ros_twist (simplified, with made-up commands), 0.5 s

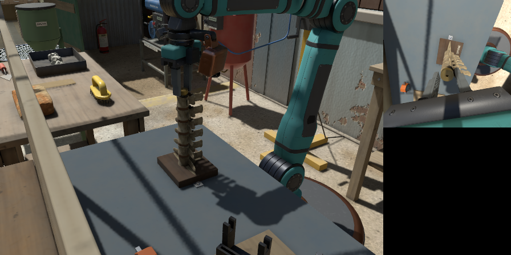R 477 46 262, 1 0 -100, -86 -50 -1, 36. Camera 794 828 579, -36 -81 -46, -91 40 0

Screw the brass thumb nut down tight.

twist: {linear: {x: 0.000, y: 0.001, z: 0.001}, angular: {x: -0.01, y: 0.00, z: 1.29}}
gripper: {position: 0.036}
